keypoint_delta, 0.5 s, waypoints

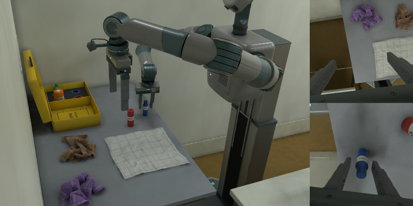R -16 983 1689, -5 96 26, -98 1 -20, 53. L -105 579 1048, 0 100 0, -38 0 93, 128. Base. Camera 1045, 2 49 87, 100 -4 0

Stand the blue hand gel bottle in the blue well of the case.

R500506501500500500500500500 L500500500500500501500500501 B500499500
